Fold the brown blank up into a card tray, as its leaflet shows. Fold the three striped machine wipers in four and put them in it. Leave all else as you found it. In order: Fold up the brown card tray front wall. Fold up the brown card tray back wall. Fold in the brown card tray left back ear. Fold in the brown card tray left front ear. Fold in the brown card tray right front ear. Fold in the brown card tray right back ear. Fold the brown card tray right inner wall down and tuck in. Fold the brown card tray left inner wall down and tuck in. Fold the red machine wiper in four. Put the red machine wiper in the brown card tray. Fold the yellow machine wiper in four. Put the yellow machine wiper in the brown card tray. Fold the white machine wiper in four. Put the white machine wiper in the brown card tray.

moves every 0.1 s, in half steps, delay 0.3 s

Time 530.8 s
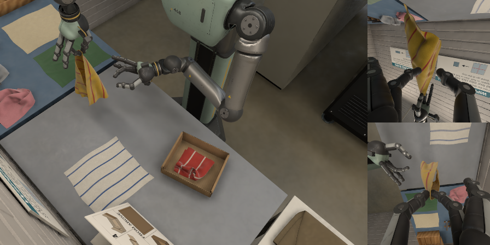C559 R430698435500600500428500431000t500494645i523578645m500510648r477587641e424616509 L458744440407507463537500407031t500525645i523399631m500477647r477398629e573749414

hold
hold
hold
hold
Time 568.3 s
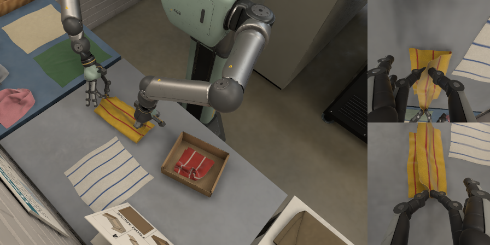C559 R438779447536582455441483421000t500494645i523578645m500509648r477587641e402677541 L483779412486598511439500421000t500508646i523423645m500491648r477423645e549669374

R513520513497500505500e503518508 L510520513
R511520511497500505500 L510520510
R509518508497502505500 L510520510
R509518508 L509518508
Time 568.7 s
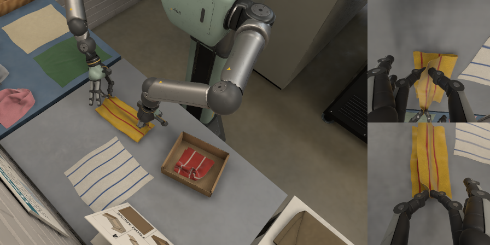C559 R440784450533582453442478421000t500494645i523578645m500509648r477587641e403680544 L485783415486598511439500421000t500508646i523423645m500491648r477423645e548672374

R508516507500500503500 L508516507
R507514505 L507514505
R505512506 L507512505
R505510506 L507510505
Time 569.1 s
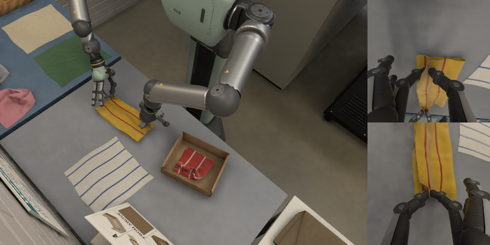C559 R442788452530582451442475422000t500494645i523578645m500509648r477587641e403683545 L487788417487599511439500421000t500508646i523423645m500491648r477423645e548675374

R505506503 L505508503
R504502502
R503500500 L503500500
hold
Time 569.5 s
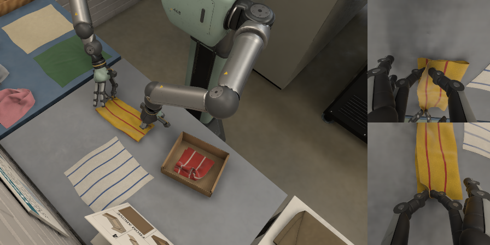C559 R443791453530582451443475422000t500494645i523578645m500509648r477587641e403684545 L488791418487598511439500421000t500508646i523423645m500491648r477423645e548677374

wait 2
R504498502t500513493i500502499m500476487r500504497 L504498502t500485492i500497499m500524487r500497499
R505498503t500498498i500512494m500494495 L505498503t500501497i500488494m500506494r500489494
R507498505t500481500i500518490m500514499r500511492 L507498505t500518499i500482490m500486498r500484491
R508498507t500475500i500515491m500521499 L508498507t500524499i500486492m500478499r500482489
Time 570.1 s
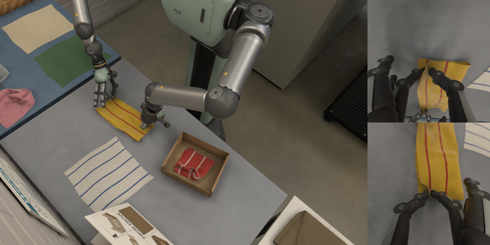C559 R443792453530582451443475422000t500494645i523578645m500509648r477587641e403685544 L488792418486598511439500421000t500508646i523423645m500491648r477423645e548678374

R507498509t500475500i500512491m500523500 L507498509t500524500i500488491m500476501r500484489
R509496511t500485500i500508494m500514500 L509498511t500514500i500491492m500486501r500489492
R510496510t500494500i500508494m500505500r500504496 L510498510i500493494m500495500
R510496510r500504496 L510496510i500492493
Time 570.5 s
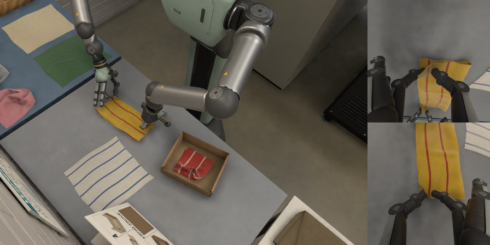C559 R444792454530582451443475422018t500482645i523593637m500517646r477593637e403685545 L489792419486598511439500421018t500519645i523407637m500483646r477408637e548678374

R506496511 L511496507
R501494512r500507494 L512494503i500498498
R497490515 L516490498e509488495
R491484517 L519486495e513486494
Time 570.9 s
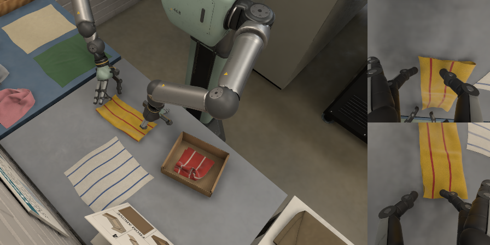C559 R445791456530582451443475422045t500468645i523602630m500531646r477597634e404685547 L490791421487598511439500421045t500532645i523400631m500469646r477399630e548678374

R482478519r500502498 L520478490i500498498r500498498e521484491
R475474520 L522472485e525480490
R474466518 L521466481e525472490
R474458513 L515458480
